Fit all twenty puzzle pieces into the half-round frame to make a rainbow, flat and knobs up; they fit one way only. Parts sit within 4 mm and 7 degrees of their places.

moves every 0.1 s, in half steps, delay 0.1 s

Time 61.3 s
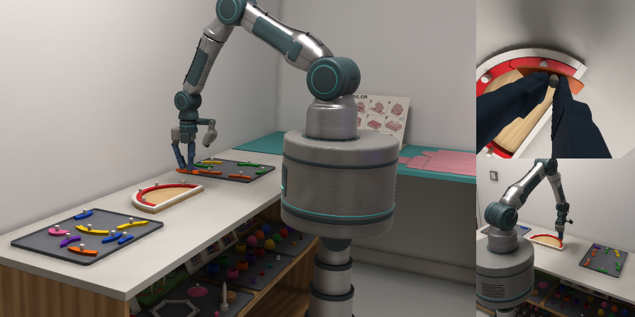C514 R456630719500600500599500487010e499487689

R497538492500496502500
R502532498
R502522500
R502512498
hold
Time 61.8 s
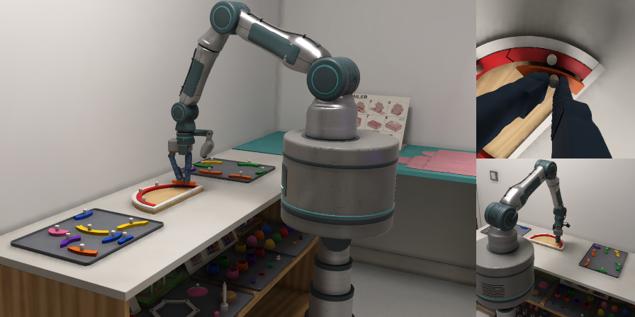C514 R455638718500600500600500491010e496493691

hold
hold
R502498500
R500500500
R500504500
R502506498
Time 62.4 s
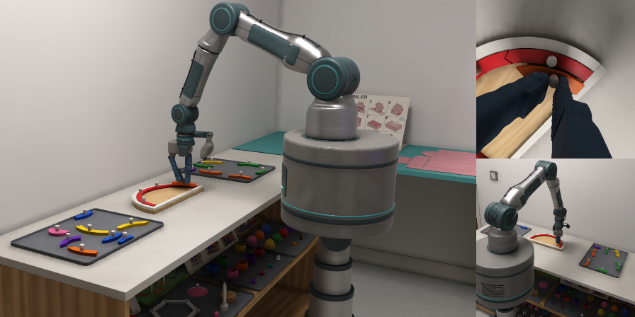C514 R454640718500600500600500491010e496493691

R504508500
R504506500500502500500
R504504502
R502502500500502500500
R502504500
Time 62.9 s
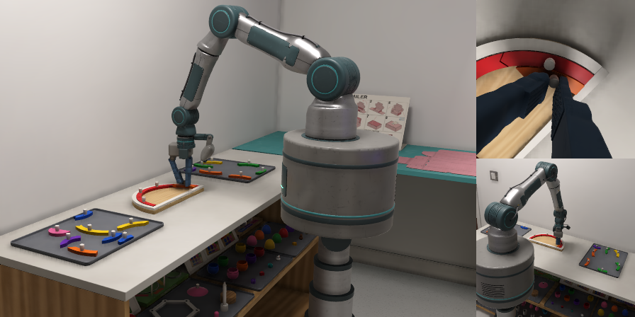C514 R455642718500600500599500490010e495495692

R502504498
hold
hold
R504500498500500500508
hold
hold
